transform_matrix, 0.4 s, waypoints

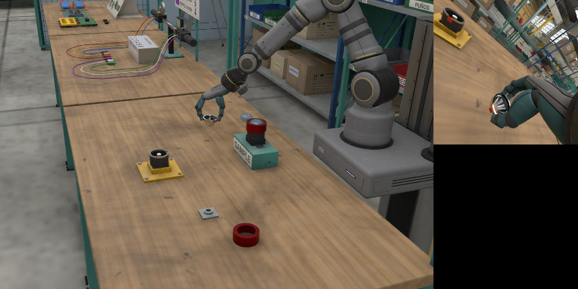R 439 -292 73, 4 -5 -100, 90 -43 5, 40, tips 13 13 104, 20 66 105, 5 66 105. Base. Camera 887 1089 653, -29 -86 -42, -95 32 2
matrix: 0.427 0.903 0.035 0.439 0.904 -0.426 -0.046 -0.292 -0.026 0.052 -0.998 0.073; gripper: 0.040; thumb: 0.013 0.013 0.104; index: 0.020 0.066 0.105; middle: 0.005 0.066 0.105
base: 0.000 0.000 0.000

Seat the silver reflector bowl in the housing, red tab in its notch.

matrix: 0.140 0.972 0.187 0.505 0.979 -0.108 -0.173 -0.241 -0.148 0.207 -0.967 0.106; gripper: 0.025; thumb: 0.014 0.020 0.103; index: 0.020 0.059 0.105; middle: 0.005 0.062 0.104
